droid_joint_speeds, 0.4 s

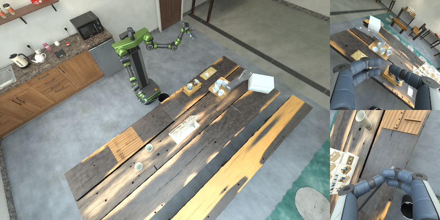R joints 17 56 82 21 -80 136, 801 -420 344, 43 -26 -86, -84 -46 -28, 0, tips 0 -7 129, 12 3 130, -12 9 132. L joints 58 72 87 78 -95 107, 583 654 599, 84 20 -51, 42 -83 37, 14, tips 0 16 129, 12 -15 131, -12 -15 131. Torso joints 505. Base. Camera 1706 -690 1850, -39 25 -89, 63 77 -6

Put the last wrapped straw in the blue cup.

[0.00, 0.00, 0.00, 0.00, 0.00, 0.00, 1.00, 0.000, 0.000, 0.000, 0.000, 0.000, 0.000, 0.000, 0.000, 0.000, 0.00, 0.00, 0.00, 0.00, 0.00, 0.00, 0.88, 0.000, 0.000, 0.000, 0.000, 0.000, 0.000, 0.000, 0.000, 0.000, 0.000, 0.000, 0.302, 0.011]
